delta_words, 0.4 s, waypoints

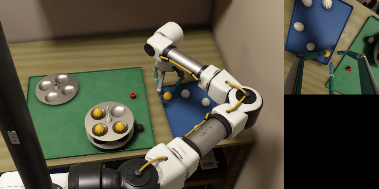R 96 1093 943, 0 100 0, -99 0 -10, 45, tips 0 -29 200, 25 14 199, -25 15 199. Base. Camera 1164, 0 76 65, 100 -1 0

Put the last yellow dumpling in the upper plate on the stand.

R right 17 down 10 away 17 ccw 4 open 1t500500500i500500500m499500500 B500500500
